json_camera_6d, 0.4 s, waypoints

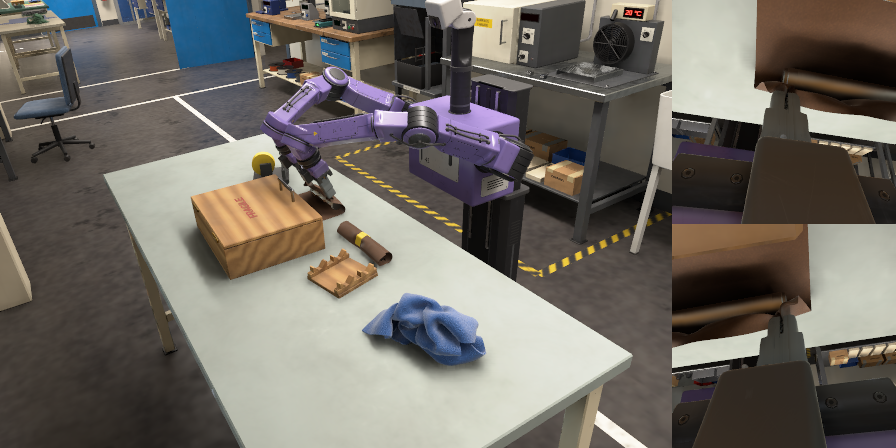R -90 -151 1726, 42 67 61, -50 -39 78, 1. L -19 -96 1616, 42 68 61, -50 -39 78, 1. Base. Camera 1644, -8 -87 -48
{"right": {"position": [-0.090, -0.151, 1.726], "rotation": [-0.756, 0.632, -0.171, -0.498, -0.387, 0.776], "gripper": 0.001}, "left": {"position": [-0.019, -0.096, 1.616], "rotation": [-0.760, 0.626, -0.175, -0.498, -0.387, 0.776], "gripper": 0.001}, "base": [0.000, 0.000, 0.000]}

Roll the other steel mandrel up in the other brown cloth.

{"right": {"position": [-0.099, -0.143, 1.726], "rotation": [-0.779, 0.592, -0.206, -0.499, -0.388, 0.774], "gripper": 0.007}, "left": {"position": [-0.026, -0.088, 1.613], "rotation": [-0.781, 0.590, -0.205, -0.497, -0.389, 0.775], "gripper": 0.007}, "base": [0.000, 0.000, 0.000]}
